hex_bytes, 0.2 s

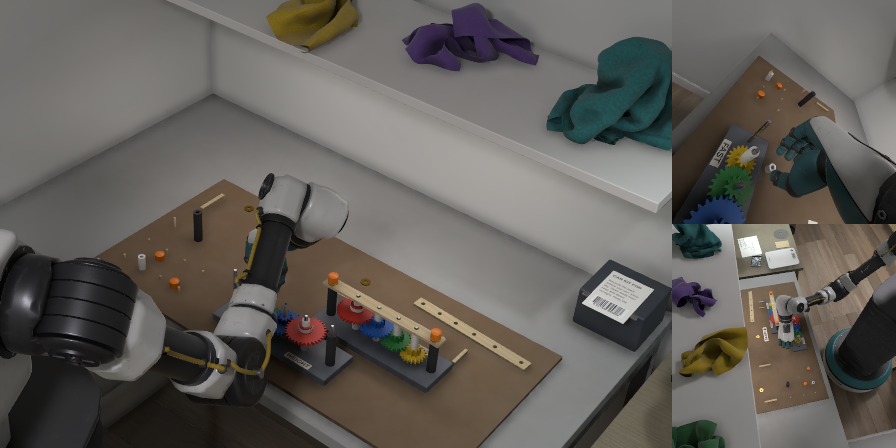R -54 1202 1449, 0 100 0, -69 0 73, 22, tips 15 28 125, 21 65 126, 4 65 126, -13 65 122, -28 68 110. Base. Camera 1263, 3 60 80, 100 -5 0

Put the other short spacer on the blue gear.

8007FC831800800800C63800800800800800800800800800800800800800800800800800800
